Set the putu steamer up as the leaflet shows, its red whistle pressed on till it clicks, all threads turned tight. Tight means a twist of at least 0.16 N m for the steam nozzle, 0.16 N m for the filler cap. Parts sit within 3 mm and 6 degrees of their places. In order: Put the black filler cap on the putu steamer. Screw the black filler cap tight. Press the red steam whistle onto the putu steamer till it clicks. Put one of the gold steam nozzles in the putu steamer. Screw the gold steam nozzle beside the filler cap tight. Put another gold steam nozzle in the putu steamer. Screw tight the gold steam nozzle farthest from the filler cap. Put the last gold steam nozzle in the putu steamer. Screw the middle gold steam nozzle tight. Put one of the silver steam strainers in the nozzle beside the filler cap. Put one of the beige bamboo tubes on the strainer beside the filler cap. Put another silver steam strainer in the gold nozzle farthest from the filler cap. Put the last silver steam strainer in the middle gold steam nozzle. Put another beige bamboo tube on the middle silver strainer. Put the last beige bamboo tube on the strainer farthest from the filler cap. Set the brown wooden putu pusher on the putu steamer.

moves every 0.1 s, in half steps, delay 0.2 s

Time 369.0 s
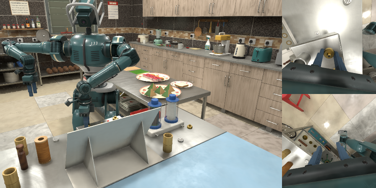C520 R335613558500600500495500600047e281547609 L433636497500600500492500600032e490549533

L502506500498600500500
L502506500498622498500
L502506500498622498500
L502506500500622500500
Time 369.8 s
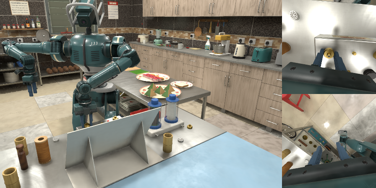C520 R335613558500600500495500600047e281547609 L433636497500600500598500519032e490551533

L500506500500624500500
L502506500498622500500
L502506500498624500500
L502506500500624498500
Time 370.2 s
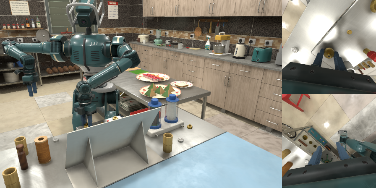C520 R335613558500600500495500600047e281547609 L433636497500600500576500435032e491552534

L500506500500624498500
L500506500498624498500e498498500
L500506500498624500500
L500506500500624500500
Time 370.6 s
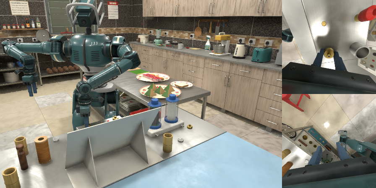C520 R335613558500600500495500600047e281546609 L433637497500600500497500400032e491553534

L500506500500624500500
L500506500498624500500
L500506500498624500500
L500504500498624500500
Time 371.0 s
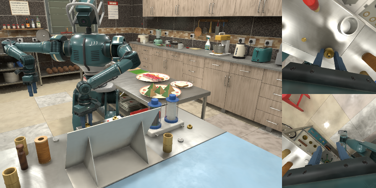C520 R335613558500600500495500600047e281546609 L433637497500600500420500440032e492554534

L500504500500624500500
L500504500500624500500e500498500
L502504500500616500500
L502504500500574500500
